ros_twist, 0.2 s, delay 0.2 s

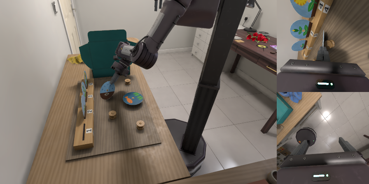R 389 -476 399, 0 0 -100, 0 -100 0, 110. L 436 233 90, 30 65 -70, -30 -63 -72, 0. Base. Camera -32 921 637, 31 -73 -60, -92 -39 0

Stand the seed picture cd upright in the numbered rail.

right_twist: {linear: {x: 0.000, y: 0.000, z: 0.000}, angular: {x: 0.00, y: 0.00, z: 0.00}}
right_gripper: {position: 0.110}
left_twist: {linear: {x: -0.006, y: 0.029, z: 0.079}, angular: {x: -0.04, y: -0.01, z: 0.04}}
left_gripper: {position: 0.000}
cmd_vel: {linear: {x: 0.000, y: 0.000}, angular: {z: 0.00}}
